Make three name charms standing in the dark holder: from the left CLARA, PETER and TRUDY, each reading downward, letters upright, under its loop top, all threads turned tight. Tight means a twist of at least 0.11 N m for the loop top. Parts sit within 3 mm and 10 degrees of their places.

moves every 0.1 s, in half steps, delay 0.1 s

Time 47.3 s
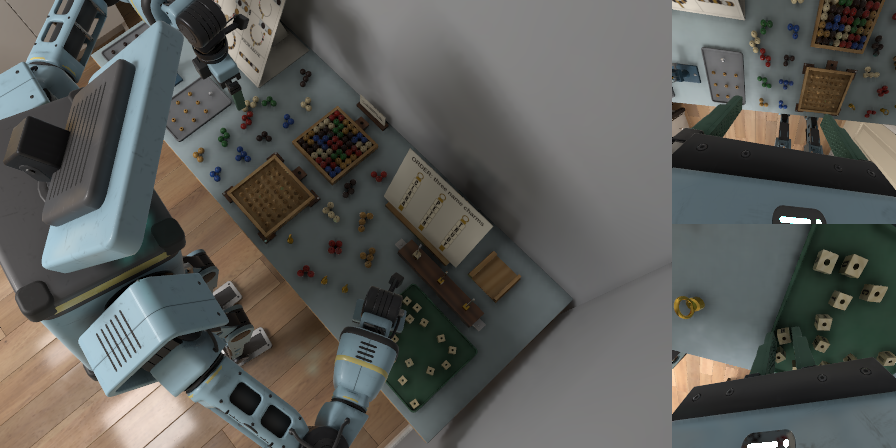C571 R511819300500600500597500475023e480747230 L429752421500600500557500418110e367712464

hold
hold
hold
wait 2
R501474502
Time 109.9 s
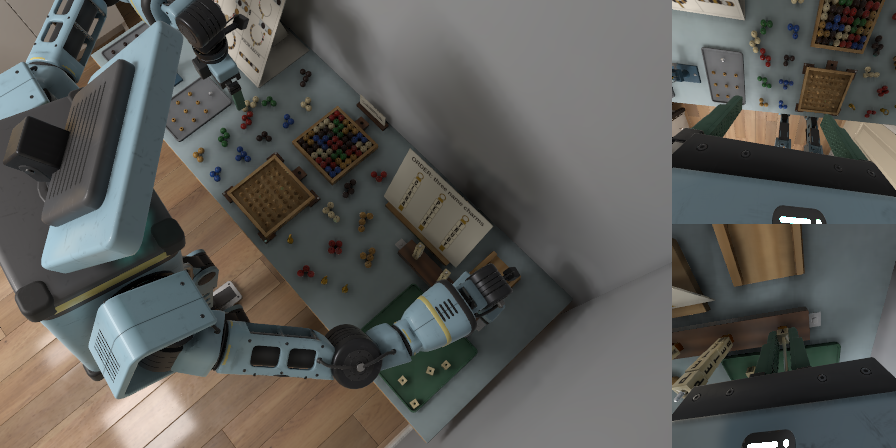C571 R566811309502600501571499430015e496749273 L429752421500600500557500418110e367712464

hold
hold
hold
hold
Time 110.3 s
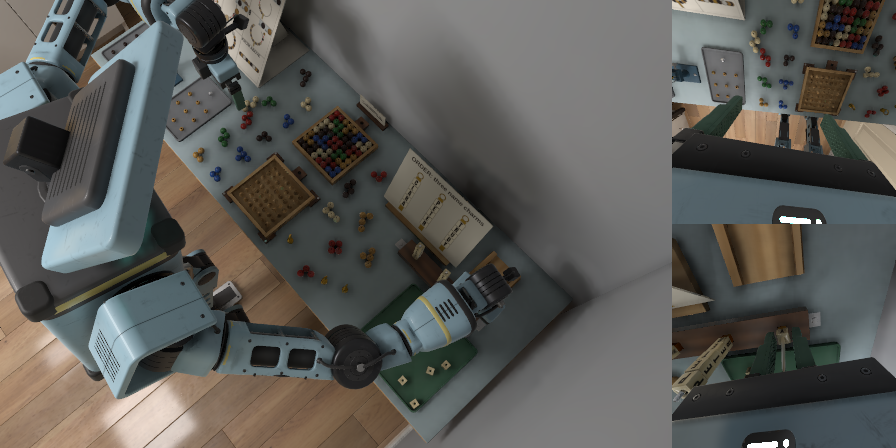C571 R566811309502600500571499430023e496749273 L429752421500600500557500418110e367712464

R485480487e499494463
R467460475e495498428
R445462474e484502413
R420476482499500503500
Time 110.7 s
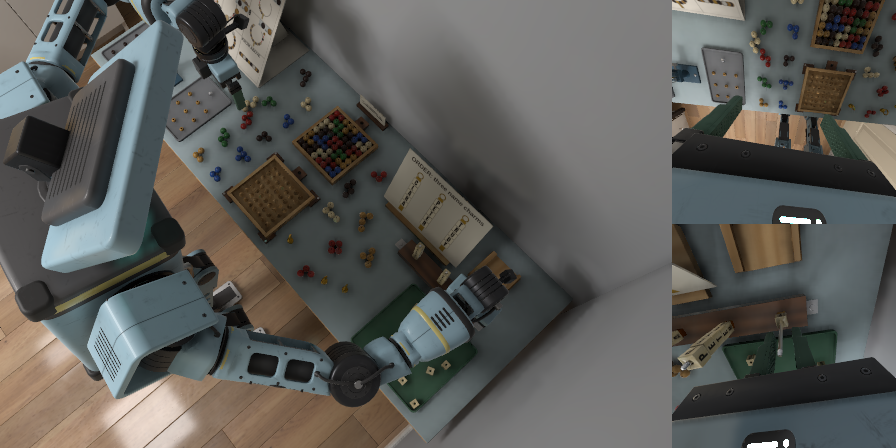C571 R558806305502600500571499430023e494749260 L429752421500600500557500418110e367712464

R408498503
R401530523
R422540525500500504500
R451536517
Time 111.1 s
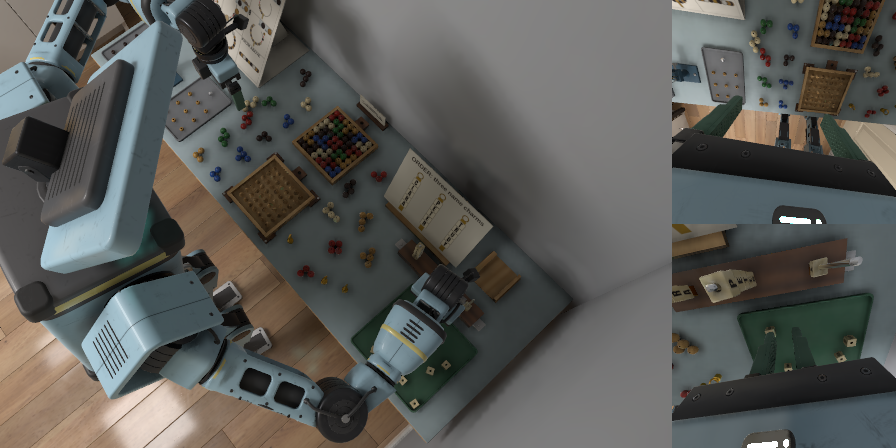C571 R539809308501600500571499430023e488753249 L429752421500600500557500418110e367712464

R475522509
hold
hold
R500500500
hold
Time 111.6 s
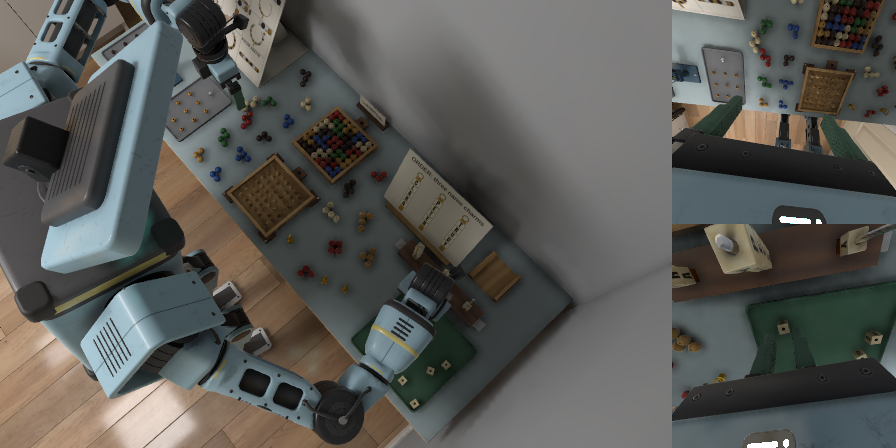C571 R536812309500600500571500430023e487754249 L429752421500600500557500418110e367712464

hold
R501516502500498500500
R502530504500496500500
R501532502500496500500
R501524502
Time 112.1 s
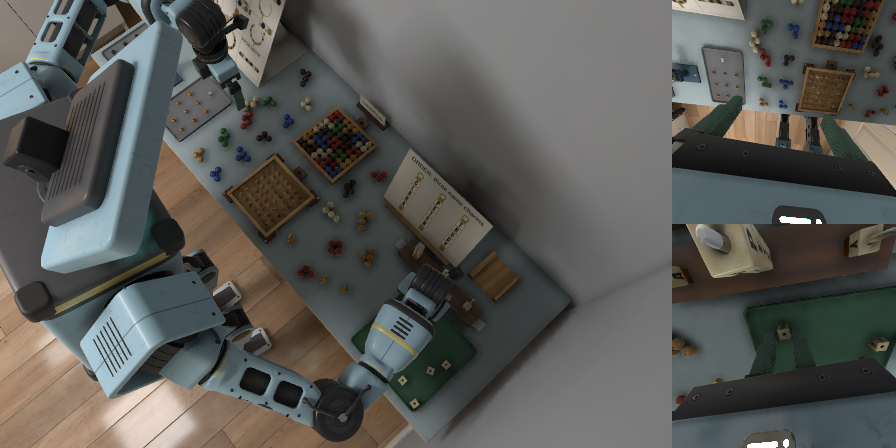C571 R536817310500600500573500431023e487756250 L429752421500600500557500418110e367712464

R500512500
hold
hold
R500500500500500500477
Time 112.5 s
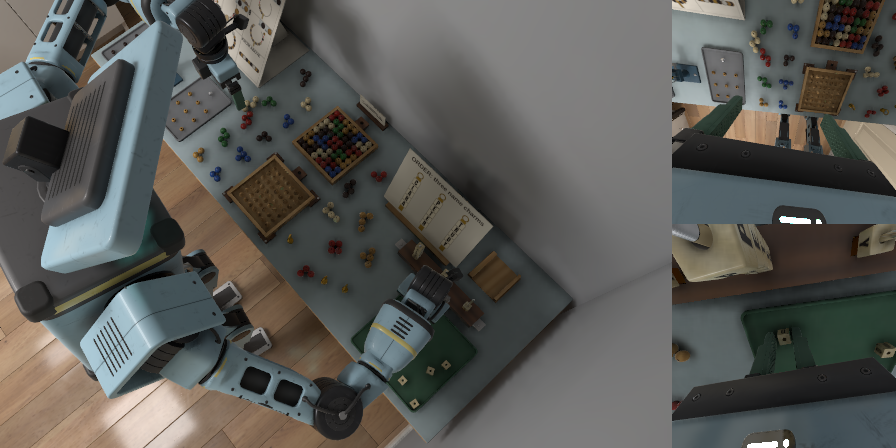C571 R536819310500600500573500431023e486756250 L429752421500600500557500418110e367712464

hold
hold
hold
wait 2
R503474501
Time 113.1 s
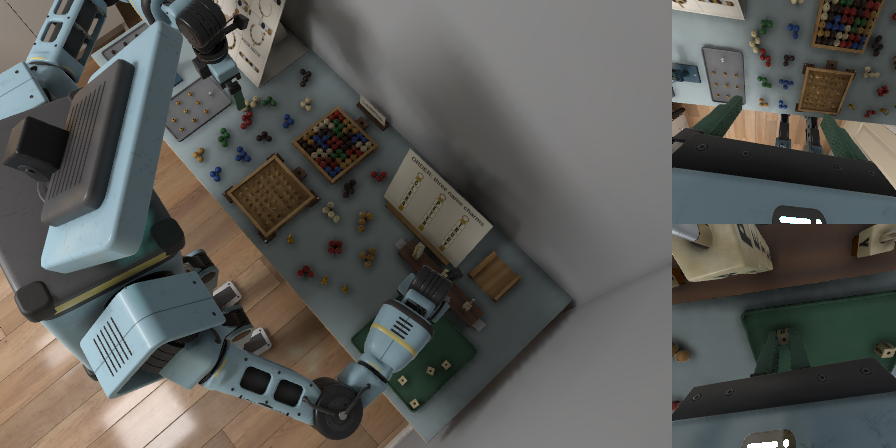C571 R536819310500600500573500431015e486756250 L429752421500600500557500418110e367712464

R504446500
R522420499
R543408499500502500500
R562402497
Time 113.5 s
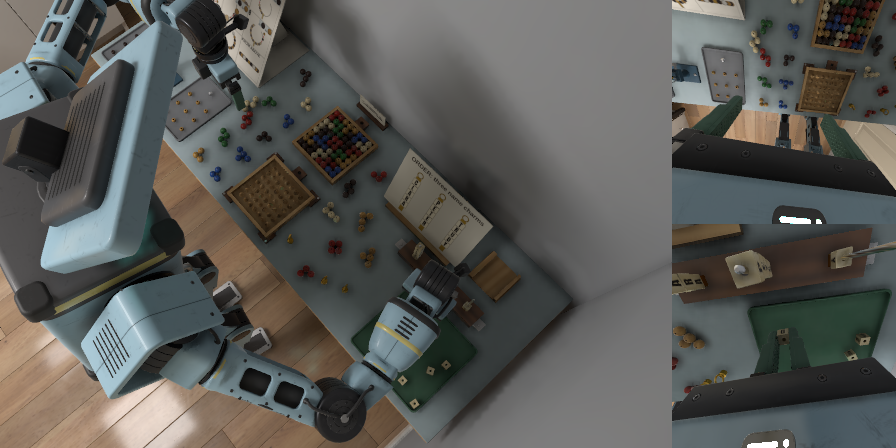C571 R541803309500600500572500431015e490751251 L429752421500600500557500418110e367712464

R573408497501502497500
R581422500
R582440499499502498500
R568468501
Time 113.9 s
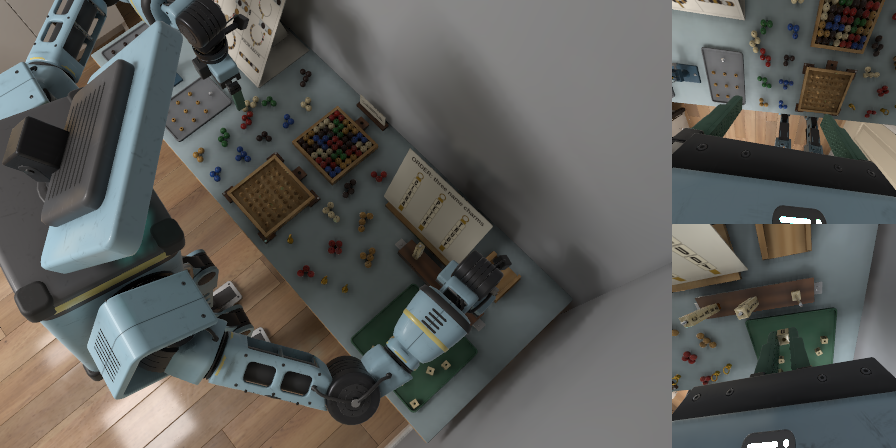C571 R558785308501600501571500430015e497742261 L429752421500600500557500418110e367712464

R550492504
R528502503
hold
hold
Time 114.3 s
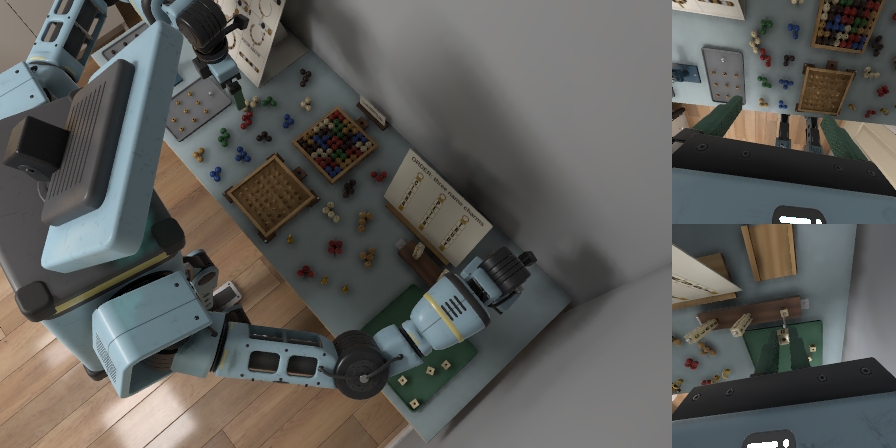C571 R565783309502600500571499430015e499739268 L429752421500600500557500418110e367712464

hold
hold
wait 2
R499514498501500502500
R499528498
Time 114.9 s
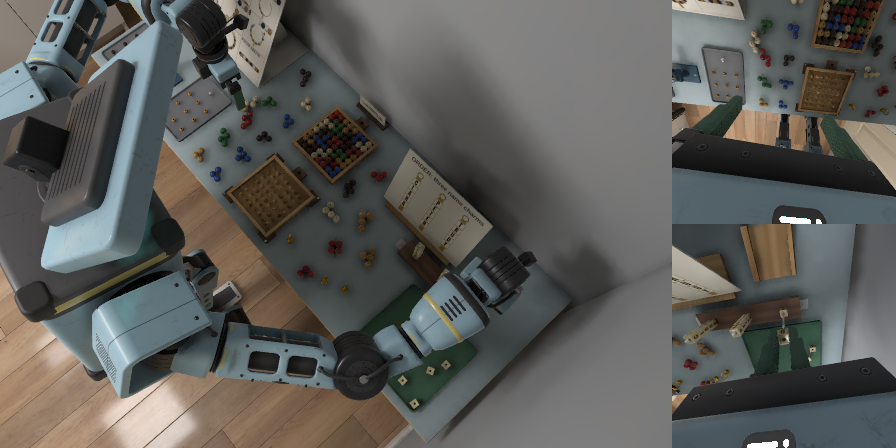C571 R565784309502600500571499430015e499740268 L429752421500600500557500418110e367712464

R498528501
R499524503
R500530500
R500542500
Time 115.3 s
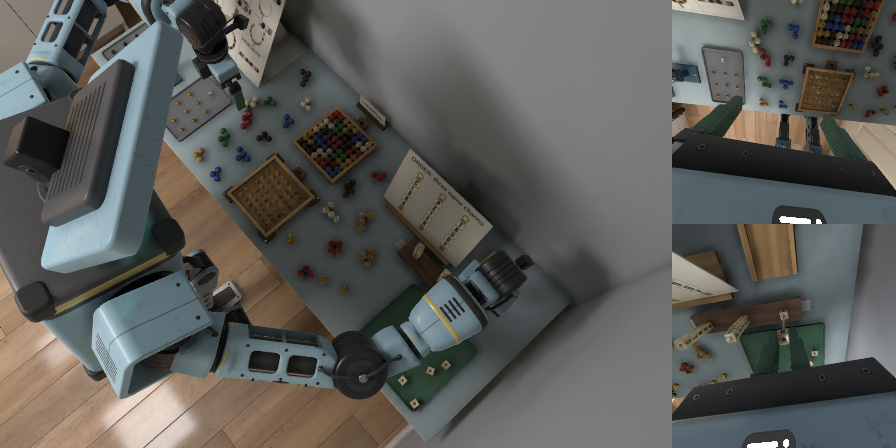C571 R565790309501600500571500430015e498742269 L429752421500600500557500418110e367712464

R500558500
R500566500
R499560498
R500540500
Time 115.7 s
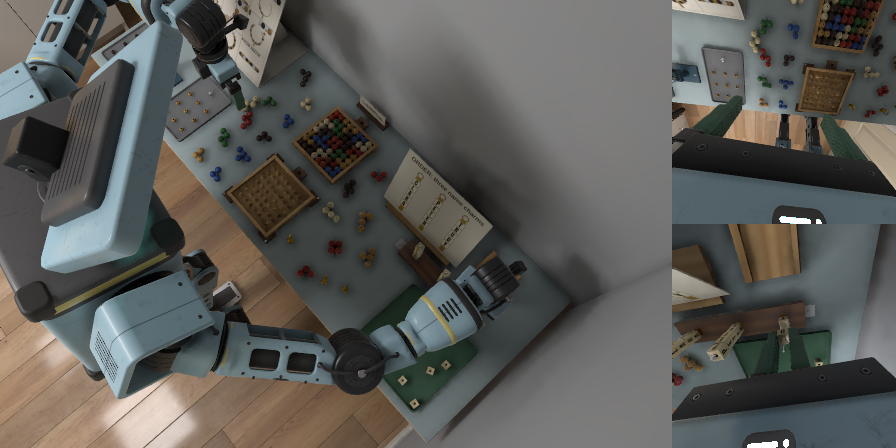C571 R565803309501600501571500430015e497747271 L429752421500600500557500418110e367712464

R500522500
hold
hold
hold
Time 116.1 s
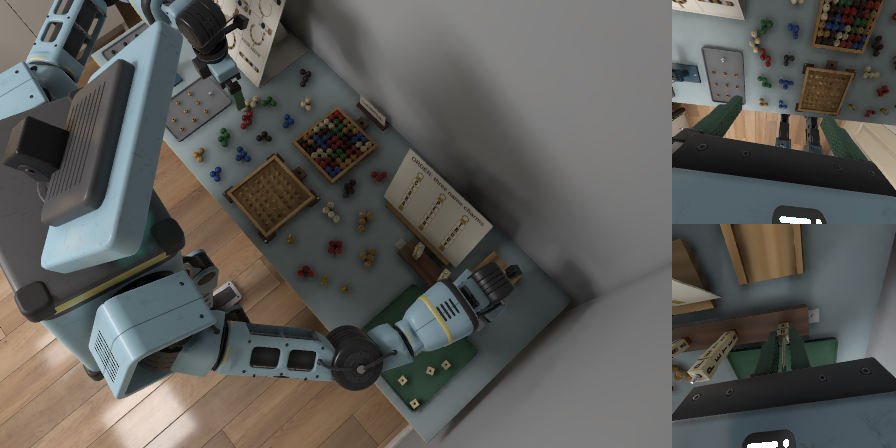C571 R565807309501600501571500430015e496748272 L429752421500600500557500418110e367712464

R502500499500500500510
R502500499500500500508
R500498500
hold
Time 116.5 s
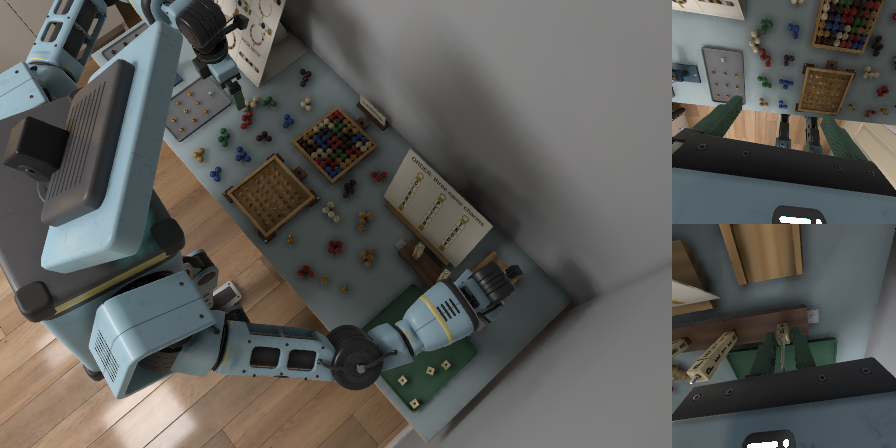C571 R565807309501600501571500430023e496747272 L429752421500600500557500418110e367712464

hold
hold
R485488487e498500460
R469474470e491500425
R451474443500492500500
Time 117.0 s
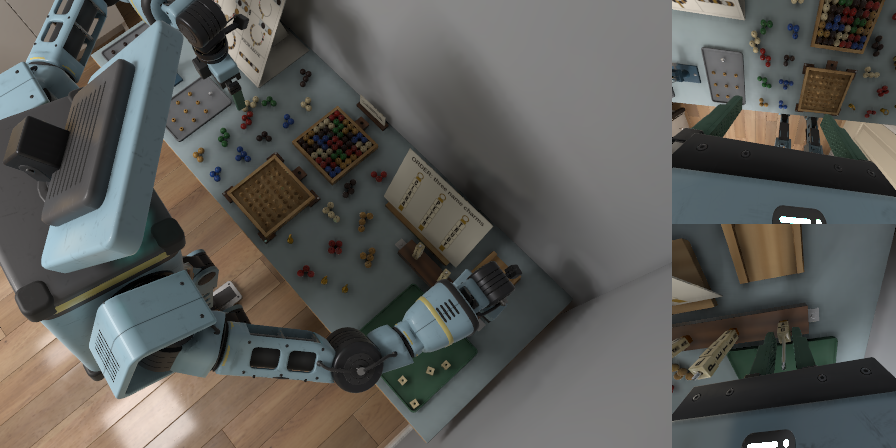C571 R563805307501600500571499430023e495748264 L429752421500600500557500418110e367712464

R442482423500482500500
R442504407501474502500
R446522401501466502500
R451530403499464503500
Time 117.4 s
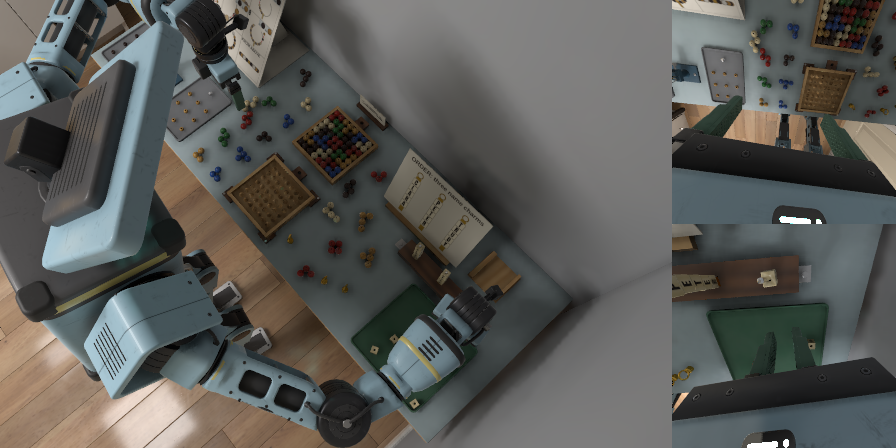C571 R551804290501600501581499441023e487746239 L429752421500600500557500418110e367712464

R457528412499466503500
R468526437501476502500
R481524462500486500500
R493514483
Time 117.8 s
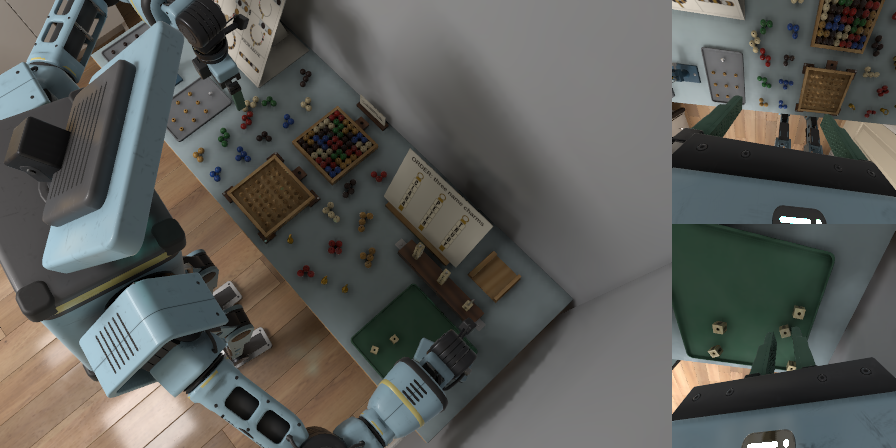C571 R542811273500600501592500460023e480741227 L429752421500600500557500418110e367712464

R498504494
hold
hold
hold
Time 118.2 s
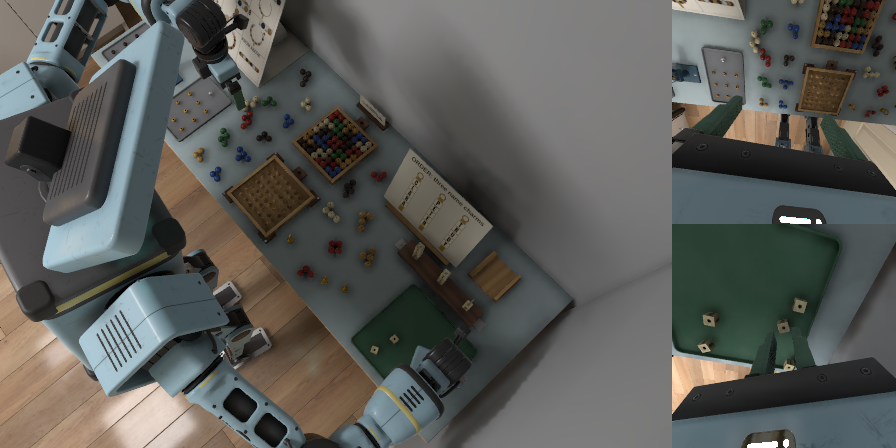C571 R541812272500600500592500461023e480740227 L429752421500600500557500418110e367712464

R500516500
R499530503498502501500
R498532501
R500524500
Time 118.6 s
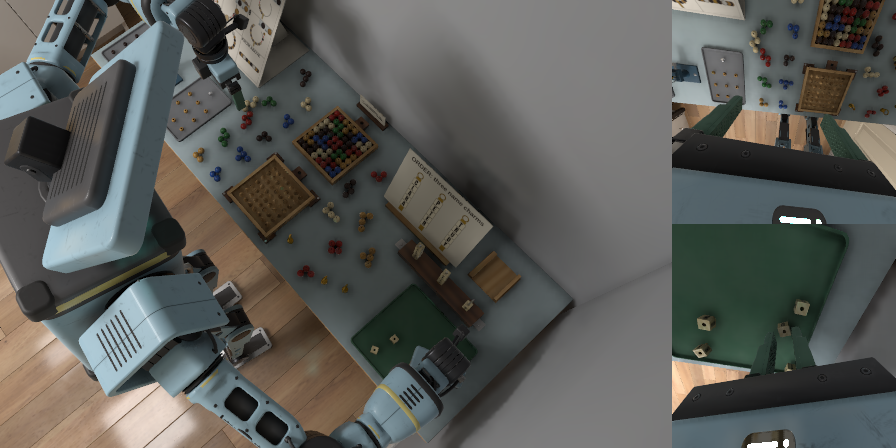C571 R541817272500600500592500461023e480743228 L429752421500600500557500418110e367712464

R500514500
hold
hold
R500500500500500500477
hold
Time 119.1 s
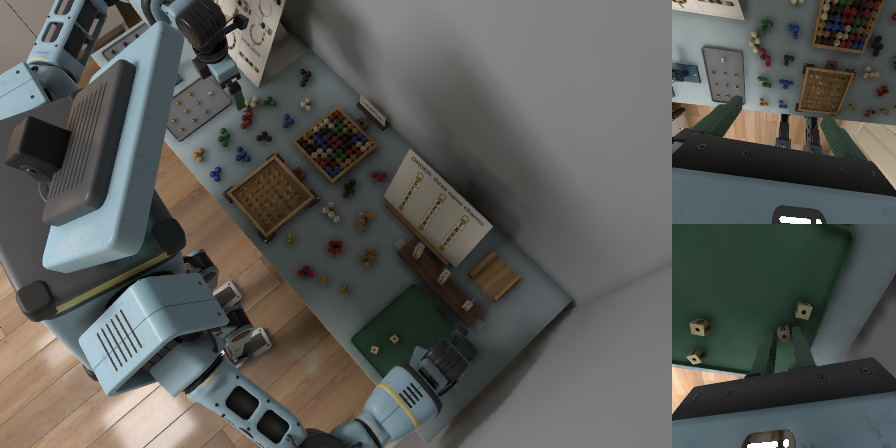C571 R541819272500600500592500461022e480744229 L429752421500600500557500418110e367712464

hold
hold
hold
hold
R501474502
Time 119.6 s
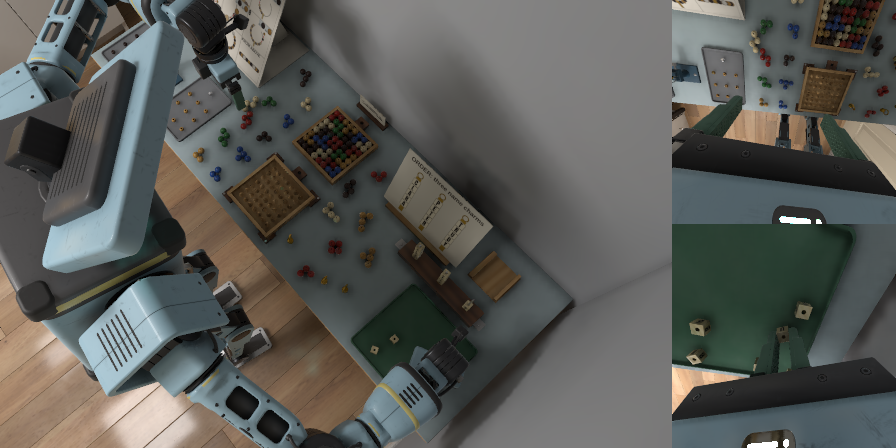C571 R541819272500600500592500461015e480744229 L429752421500600500557500418110e367712464

R502448506502502499500
R515428524502508499500
R527422547501516502500
R539424566501524502500
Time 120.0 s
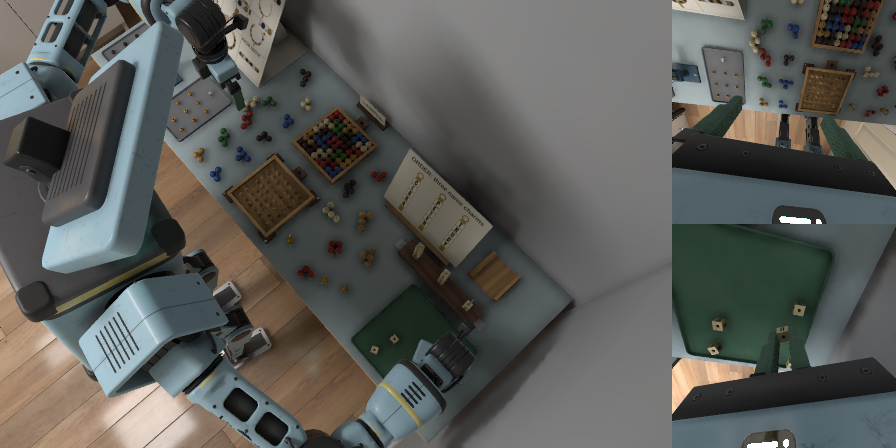C571 R545804277500600501589500455015e483741231 L429752421500600500557500418110e367712464

R547434578500528500500
R551438582500528500500e546504587
R551438582499528498500e545492594
R548448581499524498500e540488596
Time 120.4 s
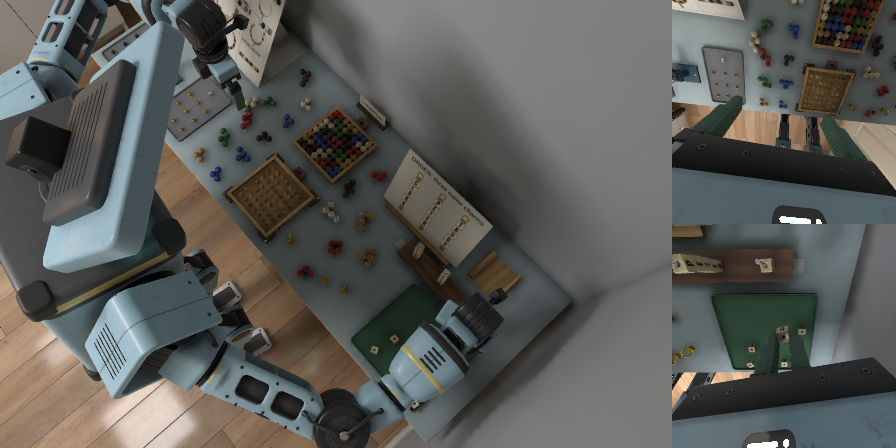C571 R557787297501600501576500435015e493742249 L429752421500600501557500418110e367712464

R548464580500518500500
R538484562500510500500
R526496541
R512502519
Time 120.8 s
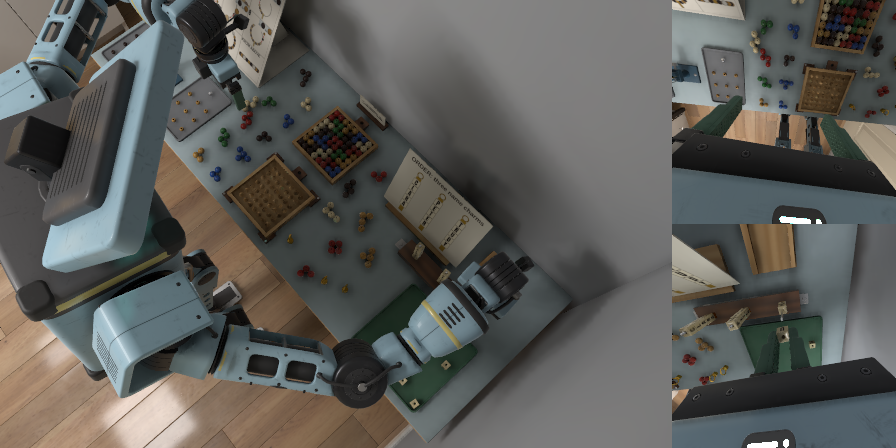C571 R564784308500600500572500430015e499739267 L429752421500600500557500418110e367712464

R504502505
hold
hold
hold
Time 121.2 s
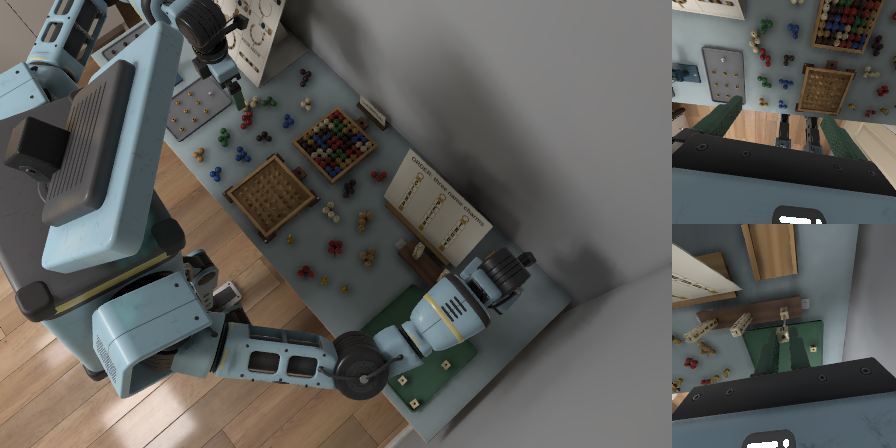C571 R565784309501600501572500430015e499739268 L429752421500600500557500418110e367712464

R501516497
R500530496
R499532498
R500526500
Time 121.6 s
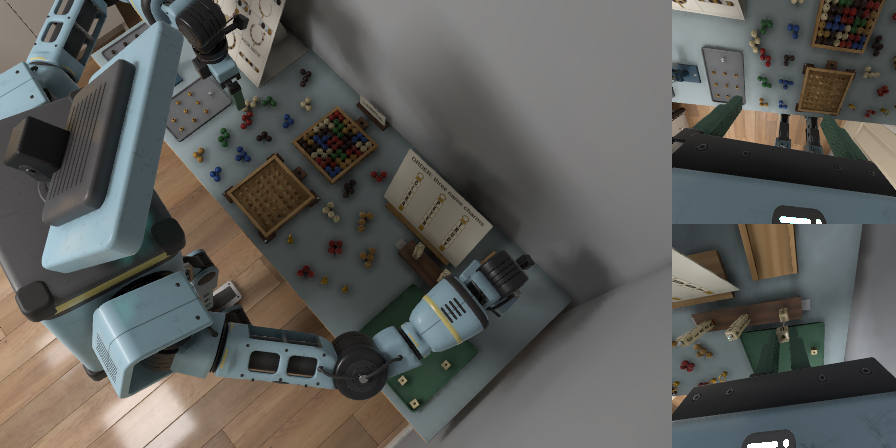C571 R565789309501600501572500430015e498741268 L429752421500600500557500418110e367712464

R500540500499500498500
R499558498
R500560500
R502548499
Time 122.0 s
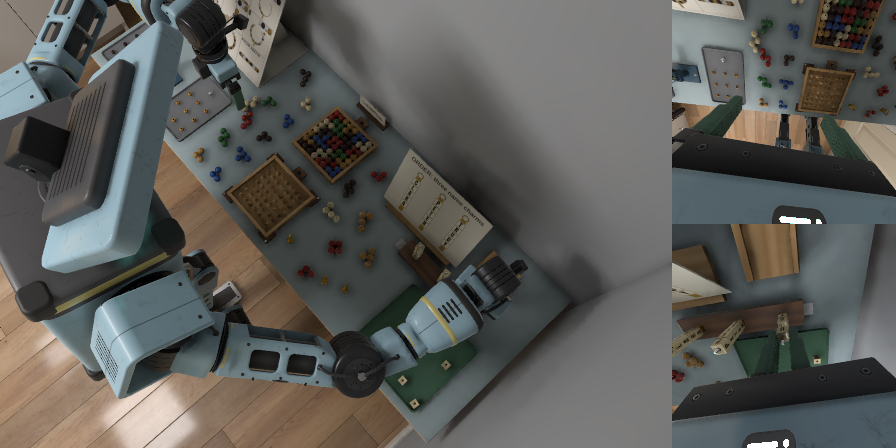C571 R565801309501600500572499430015e497745270 L429752421500600500557500418110e367712464

R502528499
R500508500
hold
hold
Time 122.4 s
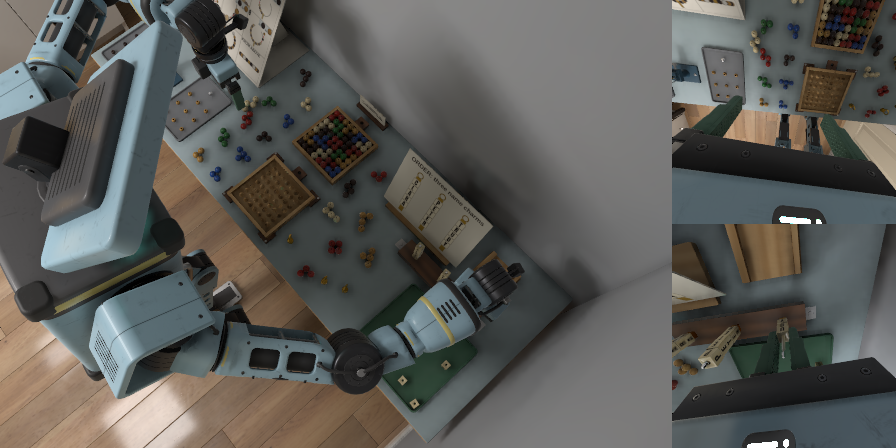C571 R565803309501600501572499430015e497746270 L429752421500600500557500418110e367712464

R500504500500500500510
R500504500500500500508
hold
hold
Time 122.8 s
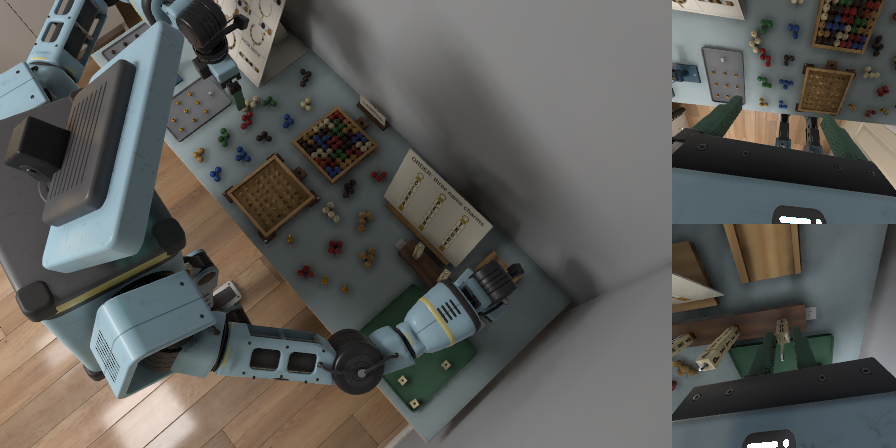C571 R565804309501600500572500430025e497746270 L429752421500600500557500418110e367712464

hold
hold
hold
hold
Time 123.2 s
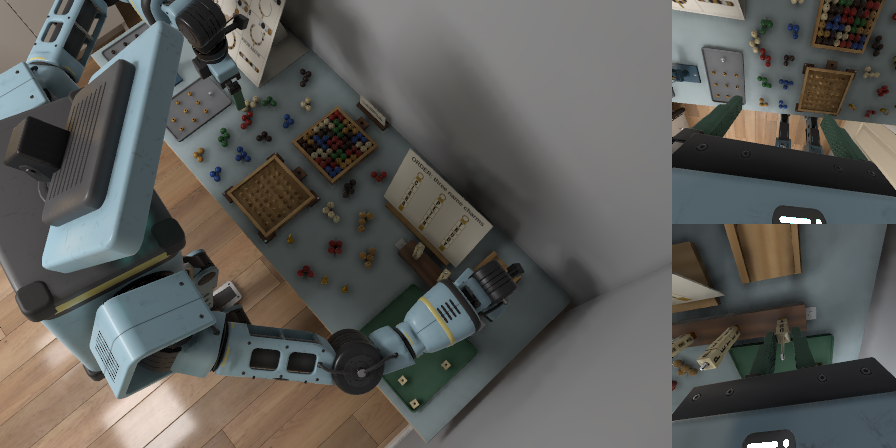C571 R565803309501600501572499430023e497746270 L429752421500600500557500418110e367712464

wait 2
R482494484
R461488467
R438490453500494500500
R418498451500488500500e465502389
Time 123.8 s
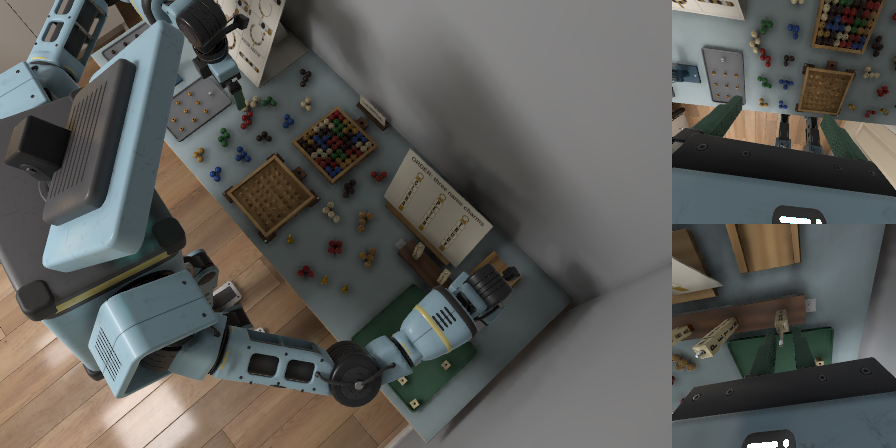C571 R559802304502600500572499431023e493749257 L429752421500600500557500418110e367712464

R403508453500482500500e460492389
R394516457501476502500e456484395
R388522459499472503500e457474405
R388522459499472503500
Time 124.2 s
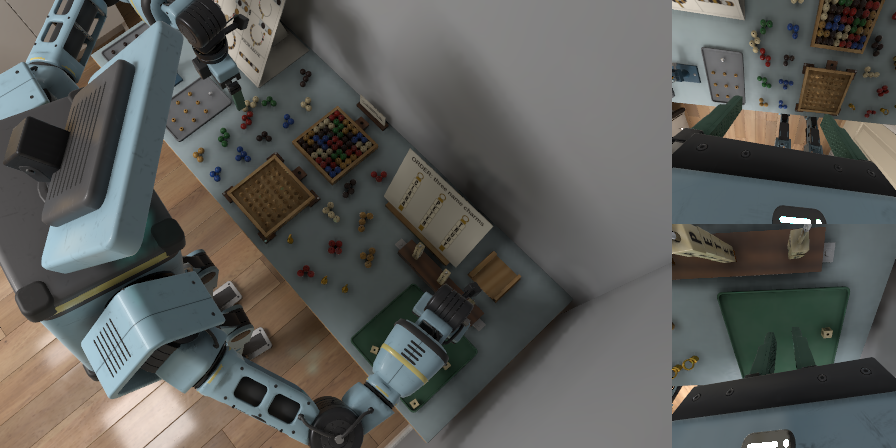C571 R537805294502600500582499443023e483745233 L429752421500600500557500418110e367712464

R391522460499474503500
R396522462499476503500
R420522472502480504500
R451522482501488502500
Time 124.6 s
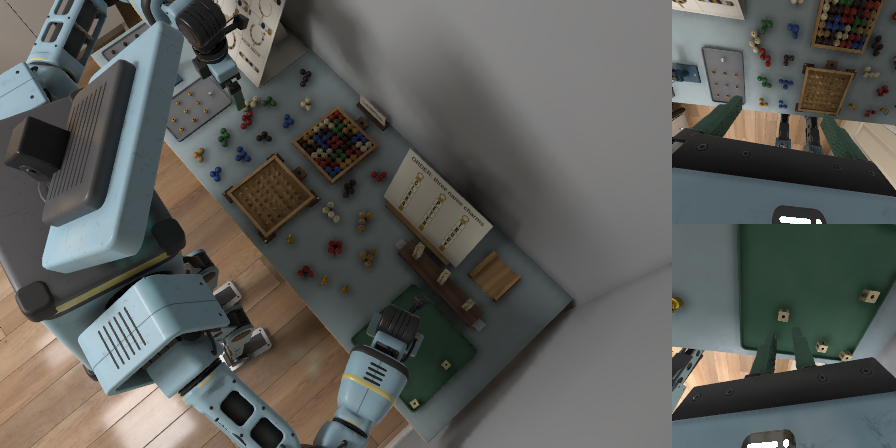C571 R514810286501600500591499459023e476734220 L429752421500600500557500418110e367712464

R476516491
R492508497501498502500
R499502498
hold
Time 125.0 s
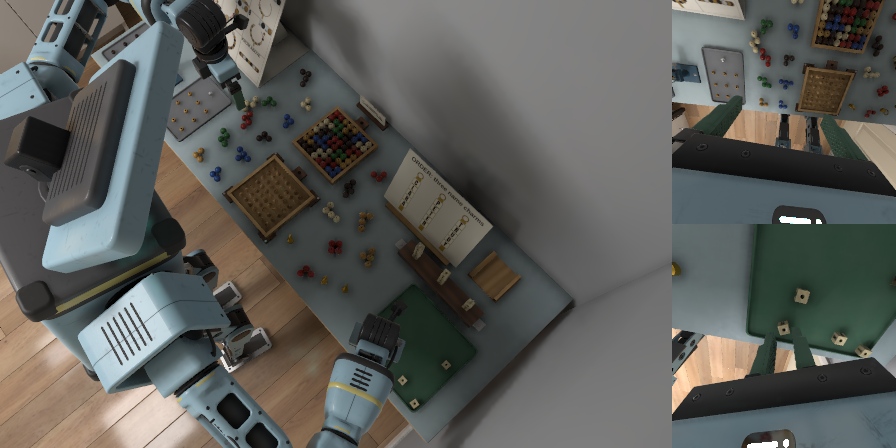C571 R509813284500600500593500463023e475733219 L429752421500600500557500418110e367712464

hold
hold
R500516500
R498530501
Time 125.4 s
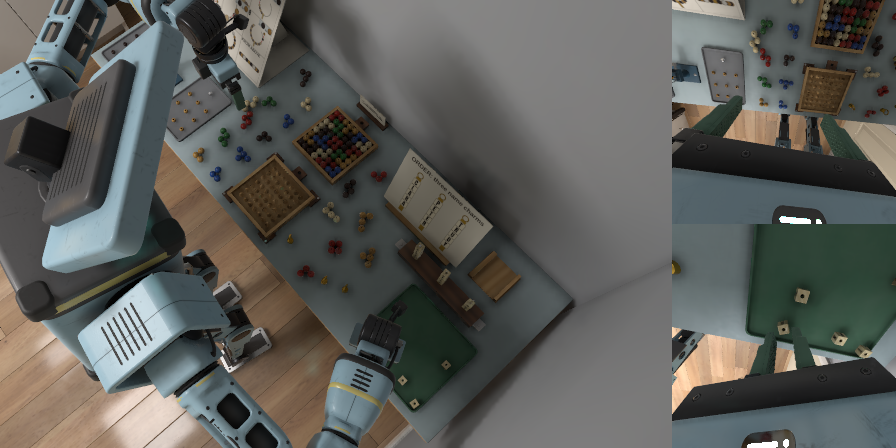C571 R509814284500600500593500463023e475734219 L429752421500600500557500418110e367712464

R497532499498498501500
R499524498
R500512500
hold
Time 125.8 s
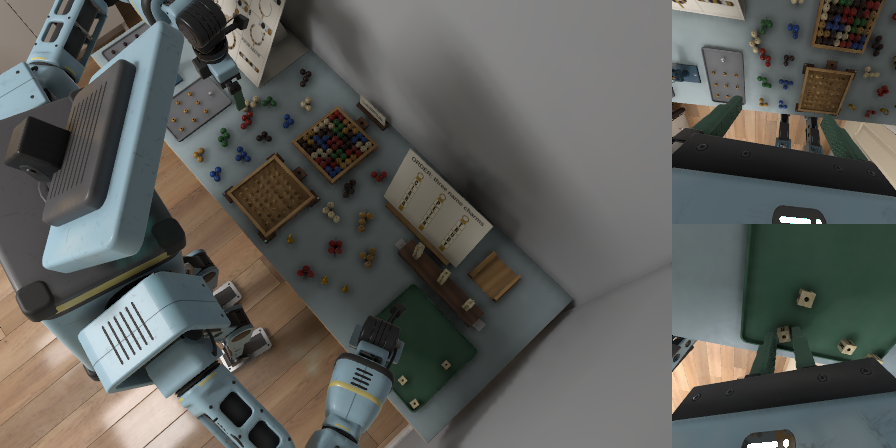C571 R509819284499600500593500463023e475737220 L429752421500600500557500418110e367712464

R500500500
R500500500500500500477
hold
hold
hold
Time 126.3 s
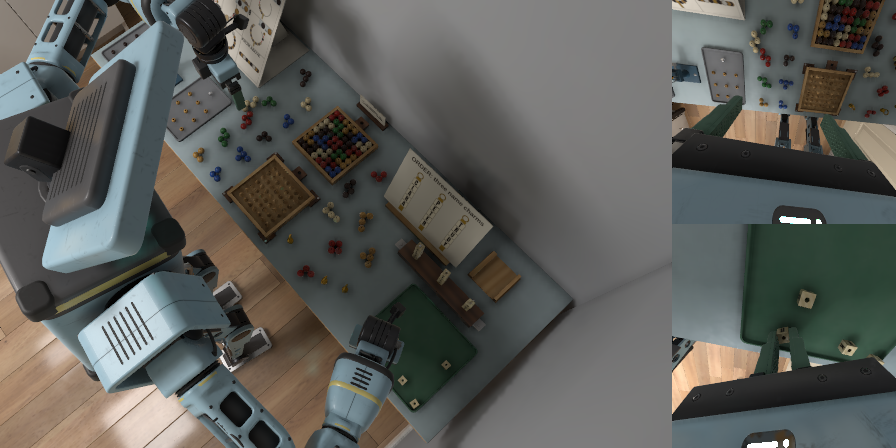C571 R509819284500600500593500463015e475737220 L429752421500600500557500418110e367712464

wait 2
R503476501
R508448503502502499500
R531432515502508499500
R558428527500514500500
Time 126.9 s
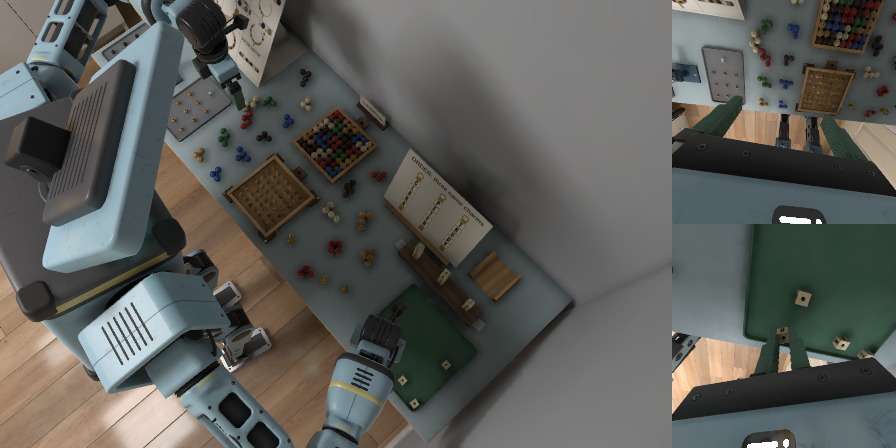C571 R511812285500600500593500462015e476734220 L429752421500600500557500418110e367712464

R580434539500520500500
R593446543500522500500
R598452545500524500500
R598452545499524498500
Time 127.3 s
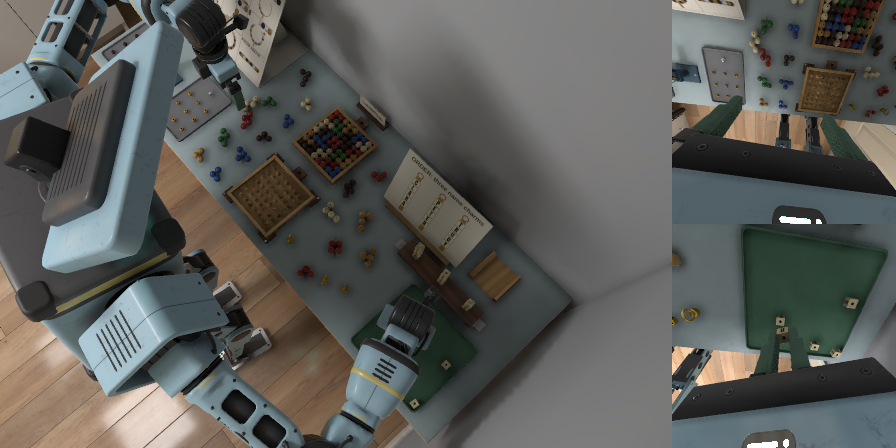C571 R529797293500600501586500449015e484743233 L429752421500600500557500418110e367712464

R596452545499524498500e547508589
R598452545501522497500
R597462543501518497500
R590474542499516498500
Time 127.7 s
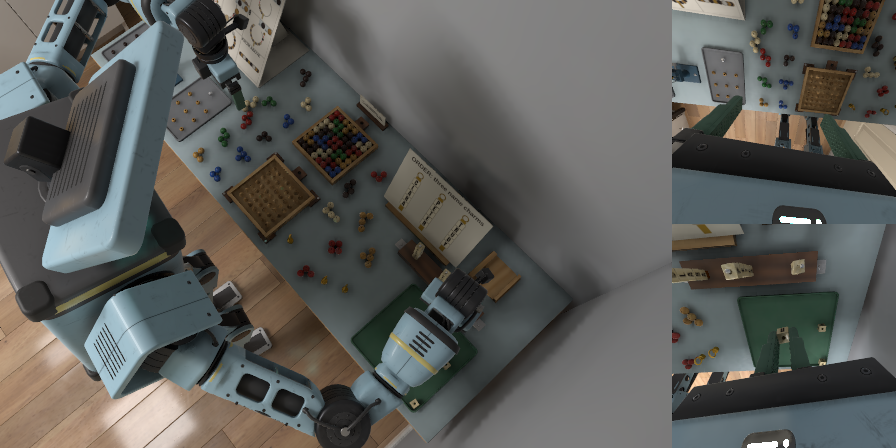C571 R551786303500600501576501435015e494743254 L429752421500600500557500418110e367712464

R569488533
R548498520
R526504509
R509504500499502498500
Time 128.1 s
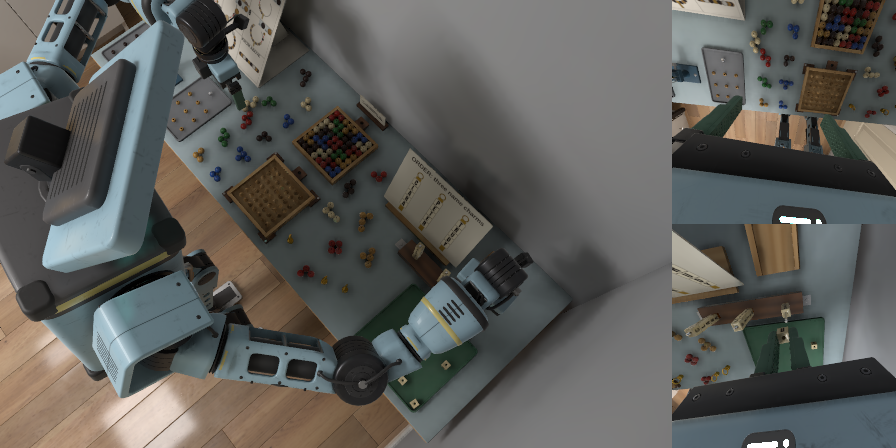C571 R565783309501600501572500431015e499739268 L429752421500600500557500418110e367712464

hold
hold
R500500500
hold
hold
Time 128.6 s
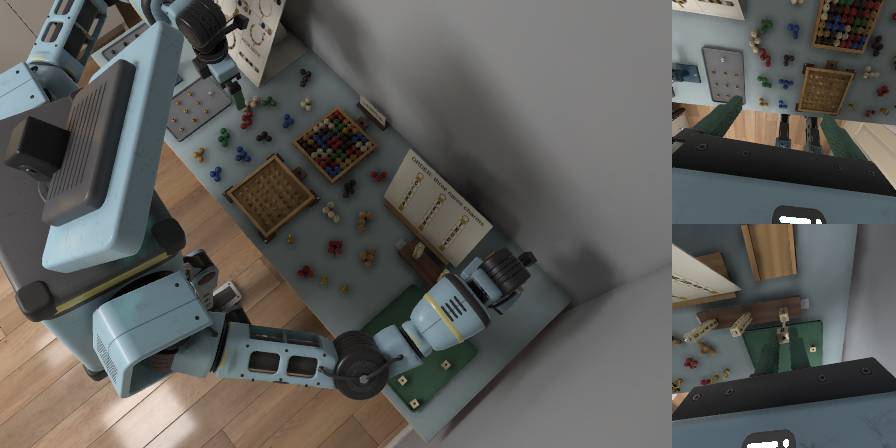C571 R565784309501600500572500430015e499739268 L429752421500600500557500418110e367712464

R499514498
R499528498
R500530500
R500524500
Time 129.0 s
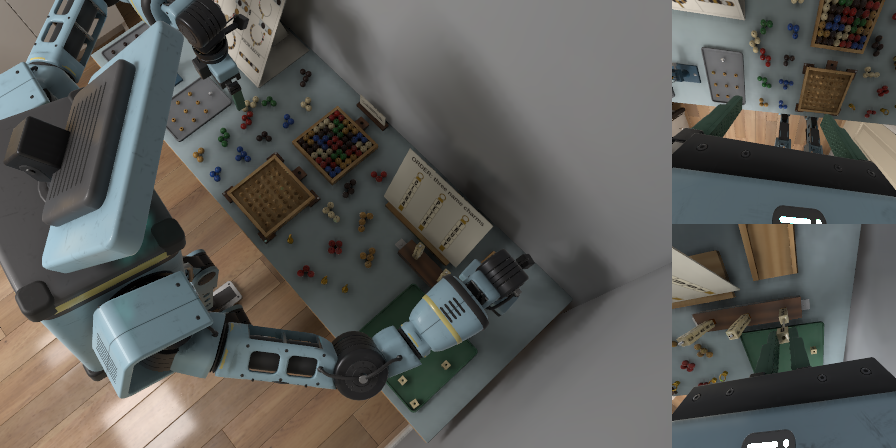C571 R565788309501600500572500430015e498741268 L429752421500600500557500418110e367712464

R500530500
R500540500
R500544500
R500538500
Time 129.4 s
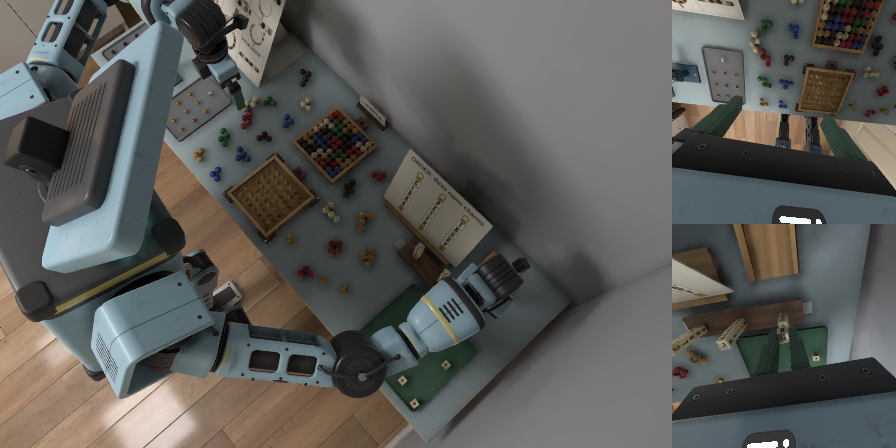C571 R565797309501600501572500430015e498744269 L429752421500600500557500418110e367712464

R500522500499500498500
hold
hold
hold
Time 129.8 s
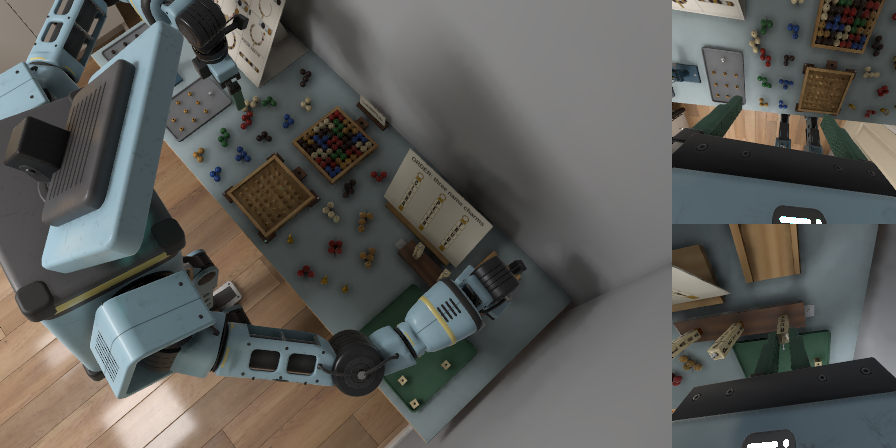C571 R565799309502600500572499430015e497745270 L429752421500600500557500418110e367712464

R502500499500500500510
R500500500500500500508
R500500500
hold
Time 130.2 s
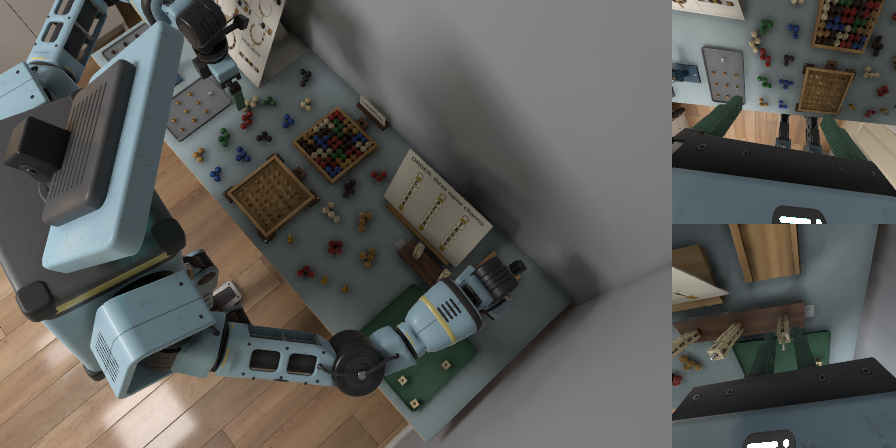C571 R565799309502600500572499430023e497745269 L429752421500600500557500418110e367712464

hold
hold
R481494482
R458492459
R444498431500504500500
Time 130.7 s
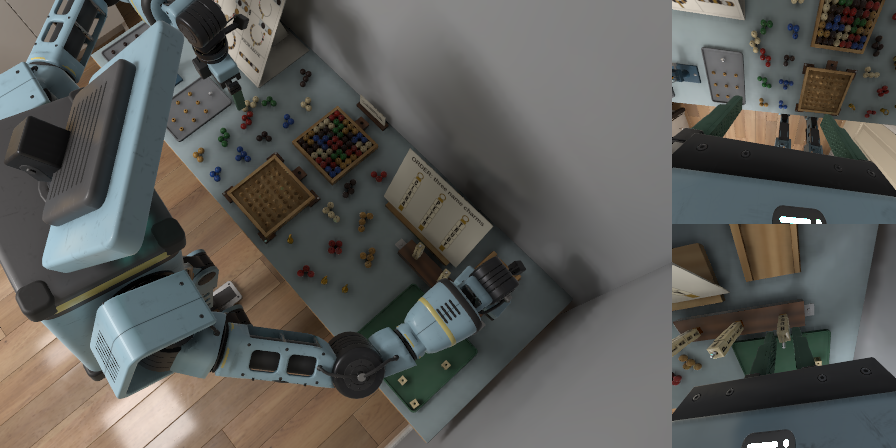C571 R561798305502600500572499430023e495747261 L429752421500600500557500418110e367712464

R439508409501508502500e461498380
R439518394501512502500
R442524392501514502500
R443526389500516500500
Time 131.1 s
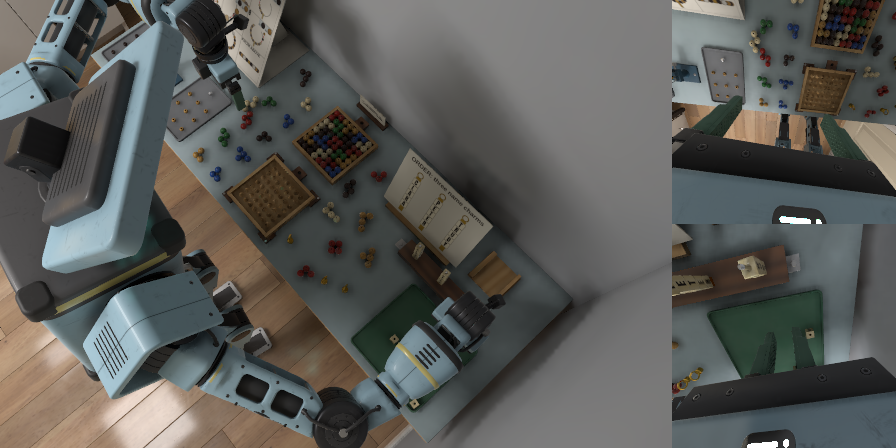C571 R549802286501600500566499425023e485744235 L429752421500600500557500418110e367712464

R443528389500516500500
R446526395501514502500
R451524403501512502500
R464524428500510500500
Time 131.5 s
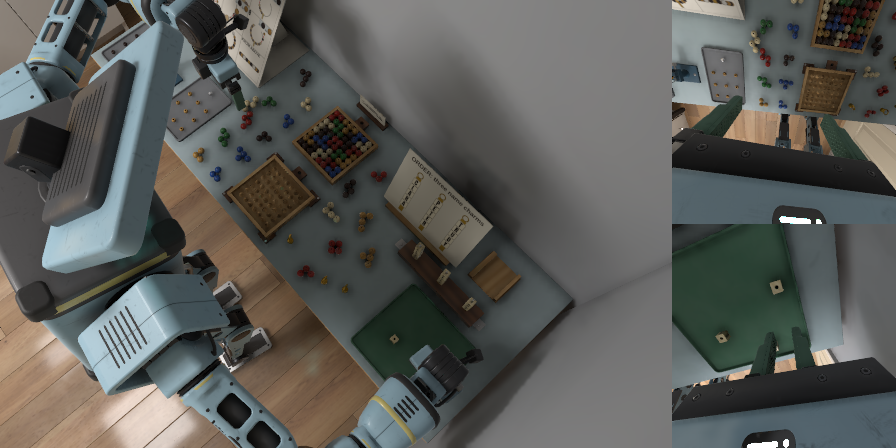C571 R536808262501600500557500418023e474729217 L429752421500600500557500418110e367712464

R477524458
R489514481499502503500
hold
R500500500500500500500
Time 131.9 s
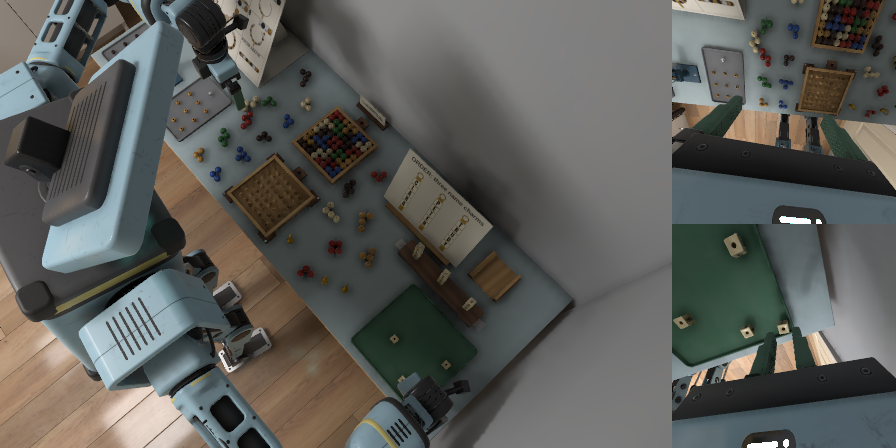C571 R531812254500600500554500416023e473724215 L429752421500600500557500418110e367712464

hold
hold
hold
R498516501500506500500
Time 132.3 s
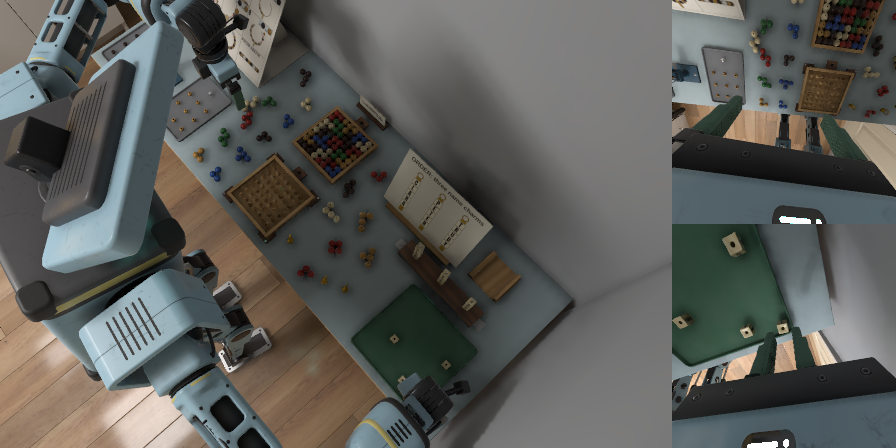C571 R531812254500600500554500416023e473724215 L429752421500600500557500418110e367712464

R496530502500510500500
R496532502
R500524500
R500514500
